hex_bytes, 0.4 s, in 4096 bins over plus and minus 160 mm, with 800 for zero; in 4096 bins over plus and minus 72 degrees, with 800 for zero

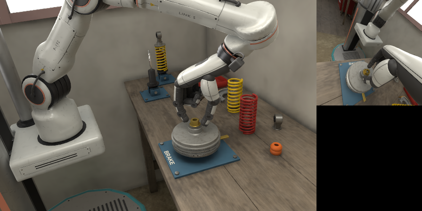R 65 374 620, -5 100 1, -89 -5 45, 19, tips 22 38 176, 22 95 178, 9 62 105, -14 57 94, -30 55 84. Base. Camera 497, -5 46 89, 99 11 0

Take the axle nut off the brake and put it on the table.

800800800800800800E8680683C8008037CB801800800800800800800800800800800800800
